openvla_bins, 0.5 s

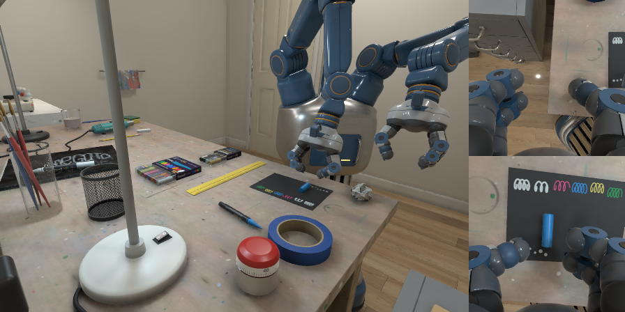R 197 37 661, -30 95 4, -78 -27 56, 34, tips 0 -29 108, 15 28 109, -15 28 110. L 361 -4 536, -32 94 -9, -79 -21 57, 44, tips 0 34 116, 15 -32 117, -15 -33 117. Camera 304, 2 -94 -33

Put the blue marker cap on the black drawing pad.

119 153 129 156 134 122 59 128 129 128 128 127 128 128 126 128 128 128 128 128 128 128 98 128 128 128 128 128 128 128 128 128
